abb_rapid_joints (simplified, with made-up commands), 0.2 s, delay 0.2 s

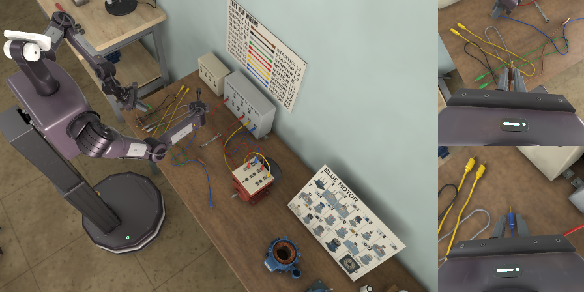R joints 32 6 -18 50 -43 -37 6, 640 -56 25, 37 45 -81, 77 -64 -1, 23. L joints 78 49 -113 130 -32 -44 107, 380 49 155, 44 -35 -83, -62 -78 0, 11. Torso joints 833. Base. Camera 17 -936 1520, 32 37 -87, 75 -66 0
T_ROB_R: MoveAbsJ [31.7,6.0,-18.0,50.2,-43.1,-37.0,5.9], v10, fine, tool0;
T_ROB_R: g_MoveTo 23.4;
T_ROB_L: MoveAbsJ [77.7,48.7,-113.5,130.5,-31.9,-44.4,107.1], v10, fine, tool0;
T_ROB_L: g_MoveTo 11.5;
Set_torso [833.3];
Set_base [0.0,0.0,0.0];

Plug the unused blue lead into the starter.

T_ROB_R: MoveAbsJ [31.7,5.8,-18.9,48.8,-41.2,-35.5,4.5], v30, fine, tool0;
T_ROB_L: g_MoveTo 0.5;
Set_base [0.1,0.2,0.0];
